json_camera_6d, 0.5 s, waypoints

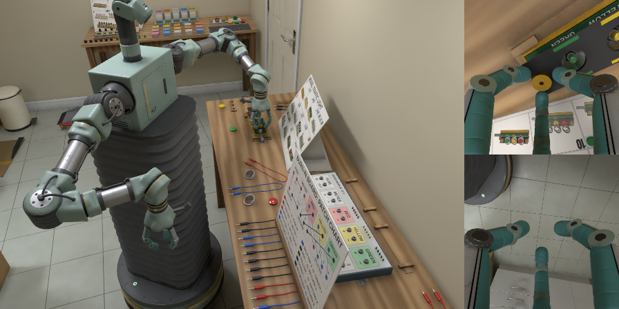R -216 277 1186, 2 82 57, -9 57 -81, 35, tips 0 -25 147, 22 13 147, -22 13 147. L 137 -146 1809, 4 81 58, -12 -57 81, 31, tips 0 24 146, 20 -12 146, -21 -11 147. Base. Camera 1016, -4 -81 -58
{"right": {"position": [-0.216, 0.277, 1.186], "rotation": [0.996, 0.038, -0.085, -0.091, 0.573, -0.815], "gripper": 0.035, "thumb": [0.000, -0.025, 0.147], "index": [0.022, 0.013, 0.147], "middle": [-0.022, 0.013, 0.147]}, "left": {"position": [0.137, -0.146, 1.809], "rotation": [-0.992, 0.101, -0.071, -0.116, -0.575, 0.810], "gripper": 0.031, "thumb": [0.000, 0.024, 0.146], "index": [0.020, -0.012, 0.146], "middle": [-0.021, -0.011, 0.147]}, "base": [0.000, 0.000, 0.000]}

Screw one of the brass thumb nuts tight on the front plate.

{"right": {"position": [-0.216, 0.277, 1.187], "rotation": [0.996, 0.038, -0.085, -0.091, 0.573, -0.814], "gripper": 0.035, "thumb": [0.000, -0.025, 0.147], "index": [0.022, 0.013, 0.147], "middle": [-0.022, 0.013, 0.147]}, "left": {"position": [0.138, -0.145, 1.809], "rotation": [-0.998, 0.066, -0.023, -0.057, -0.580, 0.813], "gripper": 0.022, "thumb": [0.000, 0.020, 0.146], "index": [0.017, -0.010, 0.146], "middle": [-0.016, -0.009, 0.146]}, "base": [0.000, 0.000, 0.000]}
